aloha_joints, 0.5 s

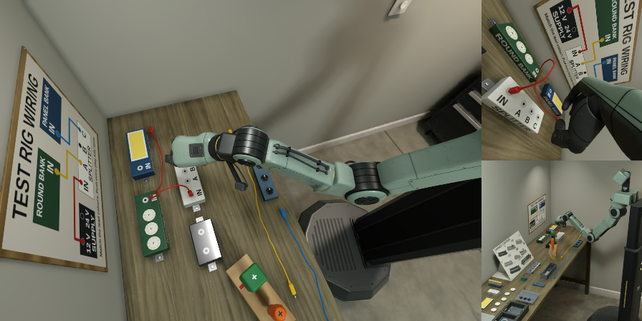R joints 8 33 86 -16 -67 -26, 805 -174 137, 18 -55 -82, 98 13 13, 12, tips 22 35 129, 23 78 131, 8 52 89, -13 48 79. Torso joints 672. Base. Camera 704 187 738, -8 -49 -87, -100 7 5
[0.140, 0.578, 1.504, -0.284, -1.165, -0.456, 0.10, 0.022, 0.035, 0.129, 0.023, 0.078, 0.131, 0.008, 0.052, 0.089, -0.013, 0.048, 0.079, 0.672, 0.000, 0.000, 0.000]

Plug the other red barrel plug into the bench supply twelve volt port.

[0.316, 0.777, 1.160, -0.126, -1.133, -0.363, 0.10, 0.022, 0.034, 0.129, 0.023, 0.079, 0.131, 0.008, 0.053, 0.089, -0.014, 0.048, 0.080, 0.672, 0.000, 0.000, 0.000]
